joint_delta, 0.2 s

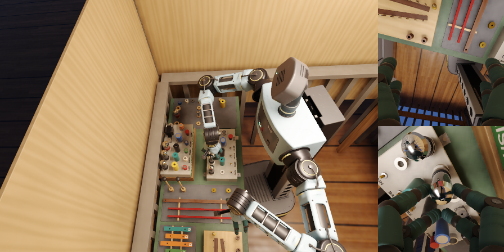R joints 66 32 -83 119 -111 94 -52, 355 -58 962, 0 0 -100, 72 -70 0, 24, tips 19 -19 130, 19 21 131, -19 8 127, -19 -7 127. L joints 103 85 -88 133 -79 100 -41, 340 301 1119, 0 0 -100, 0 -100 0, 112, tips 19 66 131, 19 -66 131, -19 -66 131, -19 66 131. Torso joints 781. Base. Camera 447 482 2176, 0 -53 -85, -97 19 -12

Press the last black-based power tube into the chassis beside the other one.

R494500493494491492496485t500510497i500482494m500499500r500501500 B500500500
